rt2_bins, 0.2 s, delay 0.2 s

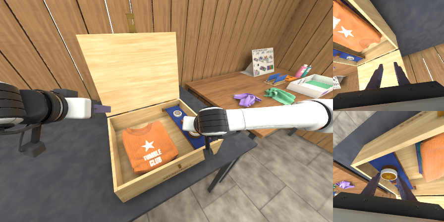R 515 -135 916, 64 -10 -76, 16 99 0, 59. L 487 245 1047, 79 -3 -62, 4 100 0, 39. Base. Head 0 38. Camera 156 0 1297, 79 0 -62, 0 -100 0

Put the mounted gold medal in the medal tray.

0 128 128 127 128 128 128 150 128 128 128 128 128 128 176 128 128 128 128 128
